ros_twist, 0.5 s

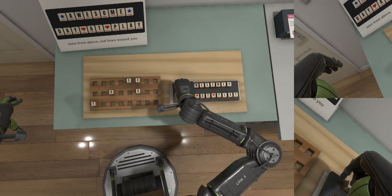R 476 -285 91, 0 0 -100, 99 -17 0, 20, tips 15 23 124, 15 71 125, 7 43 73, -10 40 65, -22 40 58. L 480 312 244, 0 0 -100, -100 0 0, 96, tips 15 12 123, 21 -106 124, 4 -106 125, -13 -107 122, -28 -104 102. Base. Camera 329 -125 1060, 15 -3 -99, -20 -98 -1

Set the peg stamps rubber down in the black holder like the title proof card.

right_twist: {linear: {x: 0.124, y: 0.206, z: 0.001}, angular: {x: 0.00, y: 0.00, z: 0.00}}
right_gripper: {position: 0.019}
right_thumb: {thumb_x: 0.000, thumb_y: 0.000, thumb_z: 0.000}
right_index: {index_x: 0.000, index_y: 0.000, index_z: 0.000}
right_middle: {middle_x: 0.000, middle_y: -0.001, middle_z: 0.002}
right_ring: {ring_x: 0.000, ring_y: 0.000, ring_z: 0.000}
right_little: {little_x: -0.001, little_y: 0.000, little_z: 0.002}
left_twist: {linear: {x: 0.002, y: 0.001, z: -0.001}, angular: {x: 0.00, y: 0.00, z: 0.00}}
left_gripper: {position: 0.096}
left_thumb: {thumb_x: 0.000, thumb_y: 0.000, thumb_z: 0.000}
left_index: {index_x: 0.000, index_y: 0.000, index_z: 0.000}
left_middle: {middle_x: 0.000, middle_y: 0.000, middle_z: 0.000}
left_ring: {ring_x: 0.000, ring_y: 0.000, ring_z: 0.000}
left_little: {little_x: 0.000, little_y: 0.000, little_z: 0.000}
cmd_vel: {linear: {x: 0.000, y: 0.000}, angular: {z: 0.000}}
